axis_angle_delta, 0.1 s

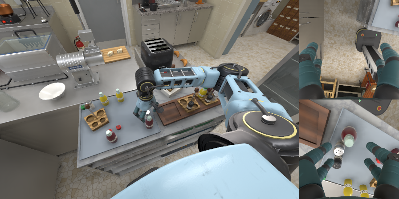R 373 -167 135, 1 0 -100, -30 95 -1, 63, tips 18 -40 131, 19 40 131, -19 40 131, -19 -40 131. L 357 360 356, 0 0 -100, 0 -100 0, 112, tips 19 66 131, 19 -66 131, -19 -66 131, -19 66 131. Base. Head -30 52. Camera 118 -37 613, 53 -31 -79, -50 -87 0

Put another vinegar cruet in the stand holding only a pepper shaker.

right position: 0.0 0.0 -0.6; gripper: 6.0; thumb: 0.0 0.5 0.0; index: 0.0 -0.6 0.0; middle: 0.0 -0.6 0.0; ring: 0.0 0.5 0.0
left position: 0.0 0.0 0.0
base: 0.0 0.0 0.0
head: 0.1 0.0
